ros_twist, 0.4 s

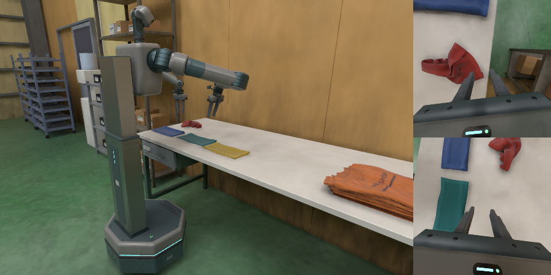R 547 -123 969, 0 35 -94, 100 0 0, 47. L 622 353 916, 0 1 -100, -25 97 1, 47. Base. Camera -735 -1423 1356, 66 69 -30, 72 -69 -1

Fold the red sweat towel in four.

right_twist: {linear: {x: -0.002, y: -0.002, z: 0.001}, angular: {x: 0.00, y: 0.00, z: 0.00}}
right_gripper: {position: 0.047}
left_twist: {linear: {x: -0.001, y: -0.003, z: 0.002}, angular: {x: 0.00, y: 0.00, z: 0.00}}
left_gripper: {position: 0.047}
cmd_vel: {linear: {x: 0.137, y: -0.078}, angular: {z: 0.000}}
